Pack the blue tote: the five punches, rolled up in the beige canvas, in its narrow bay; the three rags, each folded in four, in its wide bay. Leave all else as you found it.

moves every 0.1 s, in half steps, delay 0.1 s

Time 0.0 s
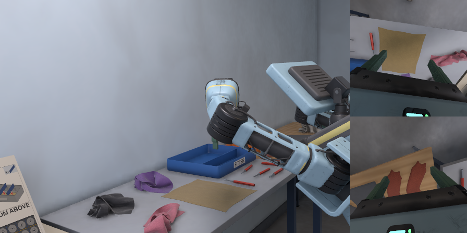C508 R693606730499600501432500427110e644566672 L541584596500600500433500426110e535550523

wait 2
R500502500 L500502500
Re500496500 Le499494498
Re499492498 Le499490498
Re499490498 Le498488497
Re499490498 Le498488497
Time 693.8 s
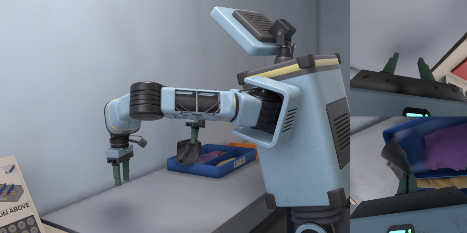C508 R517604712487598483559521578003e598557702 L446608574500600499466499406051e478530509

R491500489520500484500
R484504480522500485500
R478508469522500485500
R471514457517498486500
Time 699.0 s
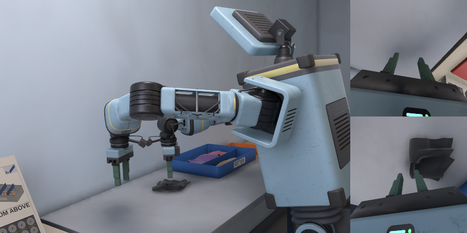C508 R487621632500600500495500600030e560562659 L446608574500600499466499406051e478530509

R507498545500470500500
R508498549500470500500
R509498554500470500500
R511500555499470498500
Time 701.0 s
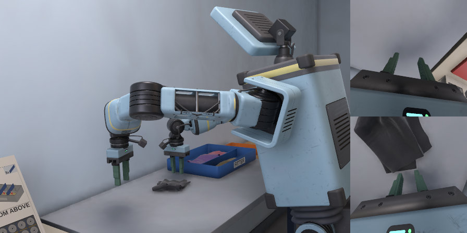C508 R495629668499600500416500553030e571563678 L446608574500600500466499406051e478530509

R505534506
R502528506502502499500
R501522502
R500514500500502500500
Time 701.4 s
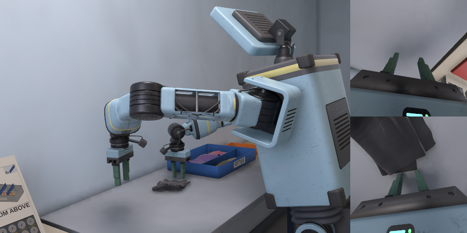C508 R496635669500600500416500555033e571566677 L446608574500600499466499406051e478530509

R499510498
R498506497
R497504492
R495502491
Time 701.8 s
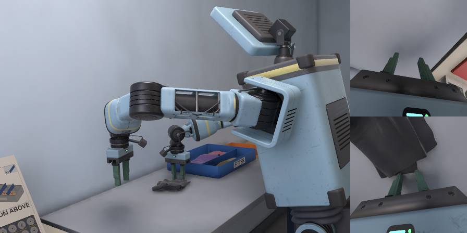C508 R496637669500600500417500555033e571567676 L446608574500600499466499406051e478530509

hold
hold
hold
R500502500
R500504500
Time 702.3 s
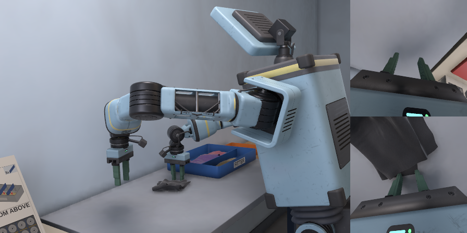C508 R495637668500600500417500555033e570567675 L446608574500600499466499406051e478530509

R500506500
R500508500
hold
hold
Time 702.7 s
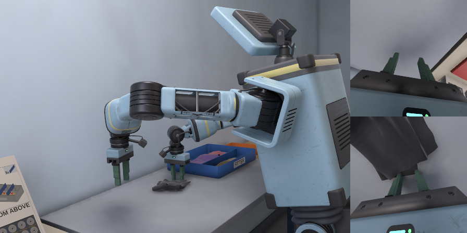C508 R495638668500600500417500555033e570567674 L446608574500600500466499406051e478530509

hold
hold
R502506499500500500492
R506506495
R509506495500500500492
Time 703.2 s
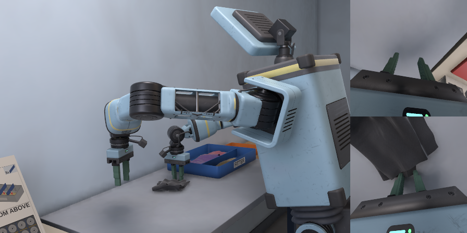C508 R495638668500600500417500555025e570567674 L446608574500600499466499406051e478530509

R511506494
R509506495502500499491
R509506495
R506506498500500500495
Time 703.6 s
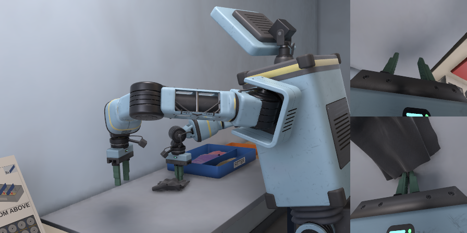C508 R497638666500600501417500555007e571568676 L446608574500600499466499406051e478530509

R506506498
hold
R503508500
hold
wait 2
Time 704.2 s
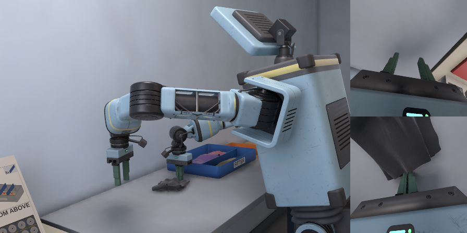C508 R497638666499600500417499555002e572568677 L446608574500600500466499406051e478530509

hold
R504486502
R507470502500500497500
R507460502
R510462500
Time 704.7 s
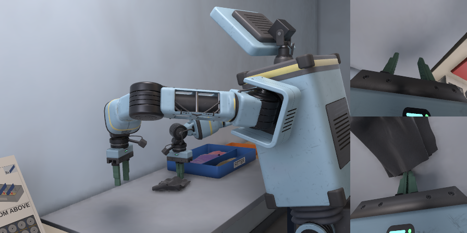C508 R498634666500600500417500555002e573566679 L446608575500600500466499406051e478530509

R510460500499502498500
R512460499
R515460496
R521460494
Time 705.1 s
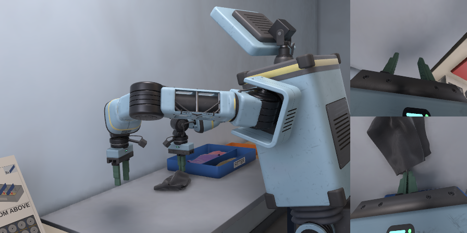C508 R501625666501600500417501556002e574562682 L446608574500600500466500406051e478530509

R526460487
R530460484
R534468481
R536478482
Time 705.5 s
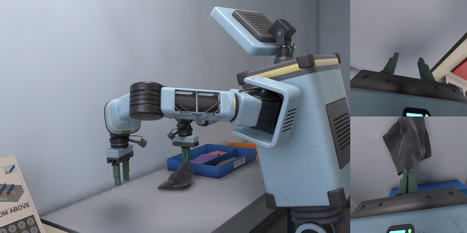C508 R507616663501600500417500556002e578559687 L446608574500600500466500406051e478530509

R539490482
R540498479
R543502477
R545504477
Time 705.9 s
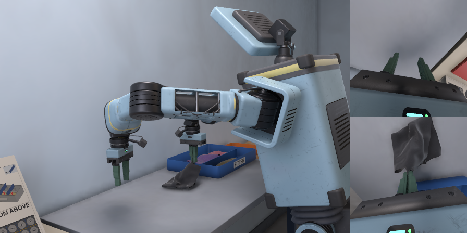C508 R515614658501600500417500556002e583558692 L446608574500600500466499406051e478530509

R547508476
R550510473
R553514471
R552516472
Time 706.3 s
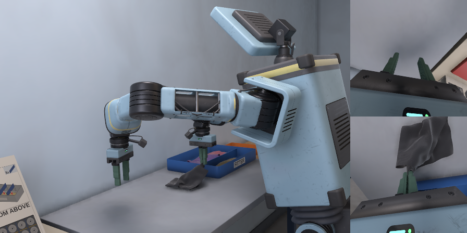C508 R526616653501600500417500556002e588560695 L446608574500600500466500406051e478530509

R534512481
hold
hold
R500500500
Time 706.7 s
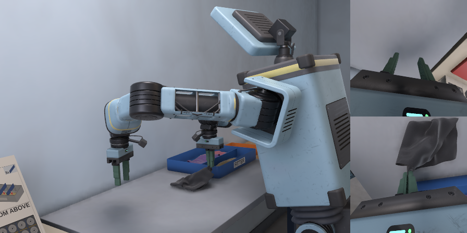C508 R532618650501600500417501556002e592562697 L446608574500600500466499406051e478530509

hold
hold
hold
R505500493500486500500 L513500523502490499497
R512502486498474501500 L527502547502480499500
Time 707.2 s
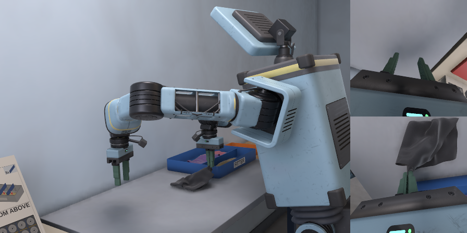C508 R532618650501600500417501556002e592562697 L446608574500600500466499406051e478530509

R515502483498468501500 L532502556500478500500
R516502482500468500500 L533502558500478500500
R515500480500468500500 L535502557500478500500
R514502482500468500500 L535504554500478500497e498492545
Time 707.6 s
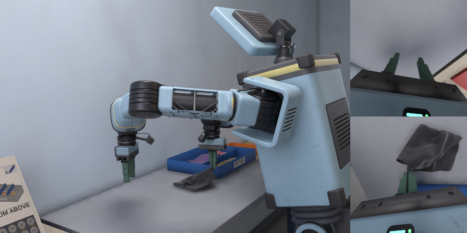C508 R535618646500600500407500536002e592562697 L452608586500600500481500402048e477530517

R514504482500468500500 L535506554502478499500e499492547
R514504482498468501500 L538506554502478499500
R515504480498468501500 L539506553500478500500
R515504483500470500500 L539506553500480500500
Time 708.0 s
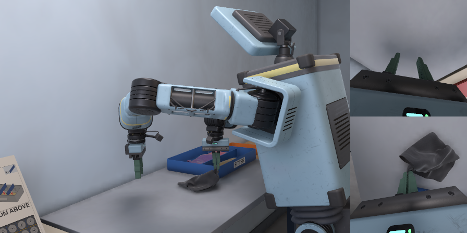C508 R537619642500600500401500513002e592562697 L460610598500600500498500400045e477528527

R514504482500470500500 L541506552502480499500
R514504482500468500500 L544506552502478499497
R514504479500468500500 L545506551500476500500
R515506478500470500500 L547508550500476500500e508494552
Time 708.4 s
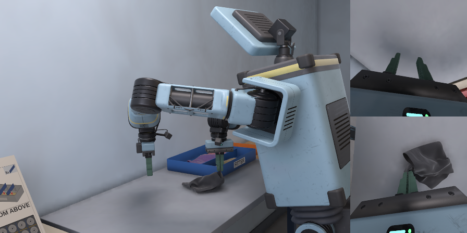C508 R541620638500600500401500489002e591562696 L469611609500600500514500401042e477529538

R515510478500470500500 L547508550500476500500
R517514476500470500500 L547508550500476500500
R516512475500470500500 L548508551502476499500
R517516474499468498500 L550512550502476499500
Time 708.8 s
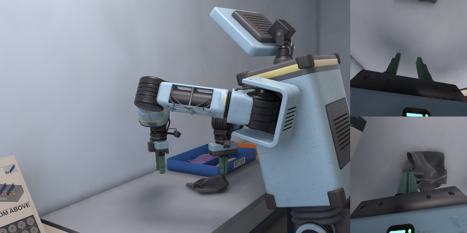C508 R544622633500600500406500467002e589563695 L479612620500600500532500405042e479528549

R517516476499468498500 L551514552500476500500
R515514480498470501500 L548514551500476500500
R514512482498470501500 L550514550500476500500
R510512484500470500500 L550516550500476500500e529506556
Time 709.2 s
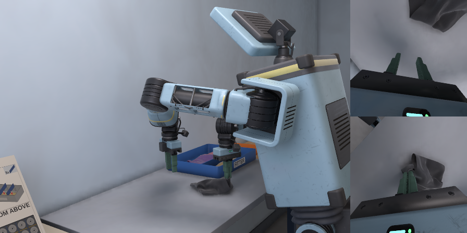C508 R548625628500600500416500446002e588565694 L490615631500600500549500413042e483530561

R506508488500470500500 L551516552500476500500
R504506492500472500500 L552516553500476500500
R503504498500482500500 L554520552502476499500
L552518553502476499500
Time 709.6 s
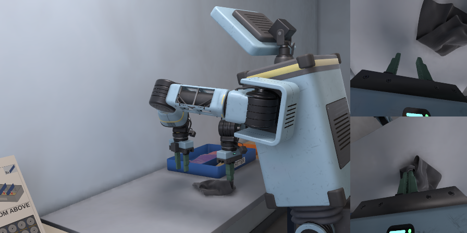C508 R549627625500600500430500428002e586564692 L501619643500600500565500424042e490533574

L552518553500476500500
L551518549500476500500
L531510529
L510504510500496500500
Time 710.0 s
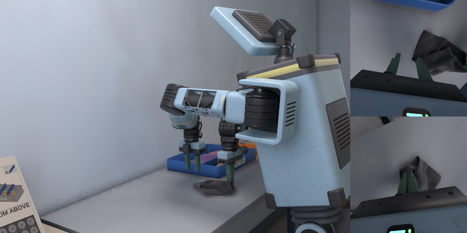C508 R549627625500600500432500426002e586564692 L512623654500600500578500437042e499537585

hold
hold
hold
hold
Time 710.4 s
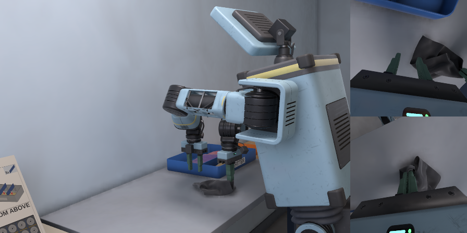C508 R549627625500600500432500426002e586564692 L514623655500600500579500438042e500538586

hold
hold
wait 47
R505498493500488500500 L524508499500506500500
R510496490500478500500 L548516500500512500500
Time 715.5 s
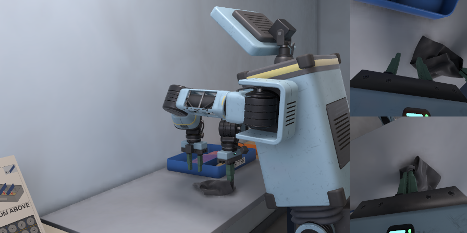C508 R549627625500600500432500426002e586564692 L514623655500600500579500438042e500538586

R513496487500474500500 L560518501500514500500
R513496487500474500500 L557518501502514499500
R511496489500474500500 L558518500502516499500
R510496490500476500500 L553516499500514500500e523500520
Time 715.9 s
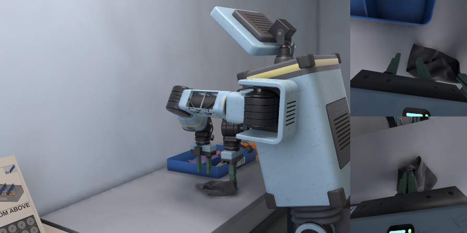C508 R552626623500600500446500416002e585563692 L525627656500600500572500431042e503539590

R507498492500484500500 L534510501
L511504501500502500500
hold
hold
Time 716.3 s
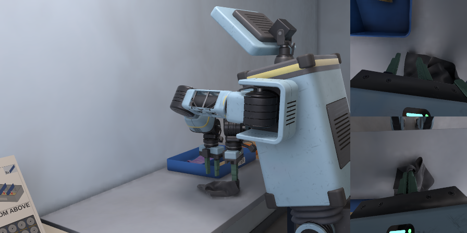C508 R553626621500600500457500410002e584562691 L532629656500600500568500426042e507540592

hold
hold
hold
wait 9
L510506487500496500500
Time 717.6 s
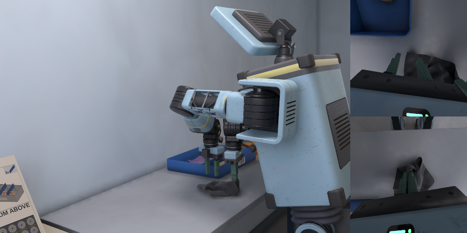C508 R553626621500600500457500410002e584563691 L532629656500600500568500426042e506540592

L519514475500492500500
L518518478500490500500
L513518484498490501500
L507518492498492501500
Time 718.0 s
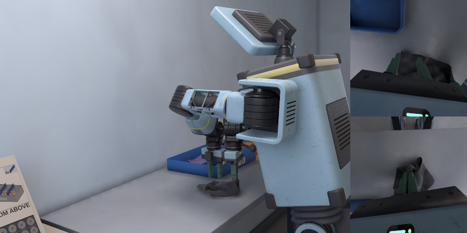C508 R553626621500600500457500410002e584563691 L535632652500600500572500431042e506539592

L503520498
L500520500
L500520500
hold
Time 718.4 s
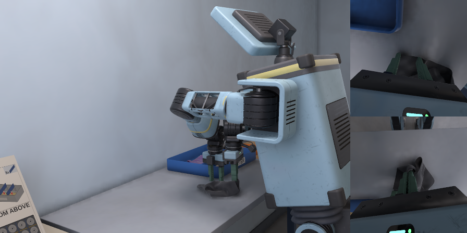C508 R553626621500600500457500410002e584563691 L536637651500600500574500432042e507542592

L500504500
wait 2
L500502500
L500504500
L500506500
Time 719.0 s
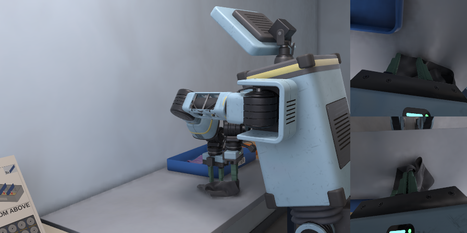C508 R553626621500600500457500410002e584562691 L536638651500600500574500432042e507543593

L500506500
L500506500
hold
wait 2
L502506499500500500490
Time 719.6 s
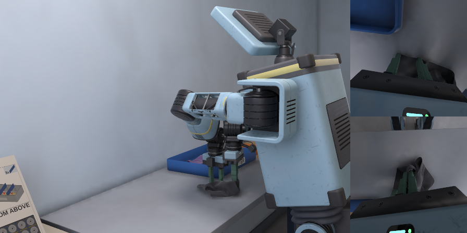C508 R553626621500600500457500410002e584563691 L536638651500600500574500432042e507543593

L503506498
L503506495500500500490
L505506493
L503504495500500500490
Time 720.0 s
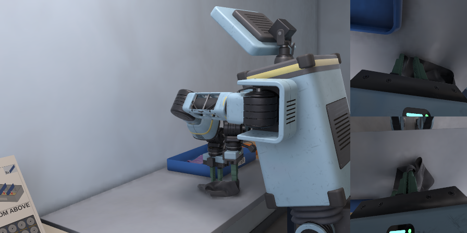C508 R553626621500600500457500410002e584563691 L536638651500600500574500432023e507543593

L503506495500502500490
L502506496502500499493
L502506496500500500494
L502506499500500500495
